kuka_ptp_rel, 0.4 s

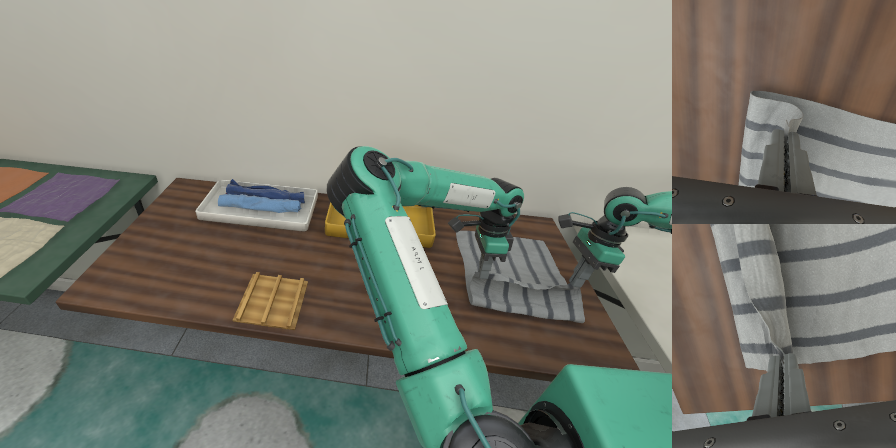R joints 119 35 -119 105 -60 73 -27, 540 -142 81, -13 9 -99, 99 -7 -14, 2. L joints 118 25 -119 100 -57 71 -33, 547 80 75, -15 -8 -99, 99 -7 -14, 2. Torso joints 471. Base. Camera -92 421 698, 78 4 -62, 8 -100 4

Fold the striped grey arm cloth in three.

R: PTP_REL {A1 -3.87, A2 -2.49, A3 -0.57, A4 -7.92, A5 1.28, A6 0.97, A7 -5.46}
R: GRIP(5.5)
L: PTP_REL {A1 -3.38, A2 -2.74, A3 -0.37, A4 -7.19, A5 1.05, A6 1.67, A7 -4.08}
L: GRIP(0.0)
SET_torso({t1 -0.8})
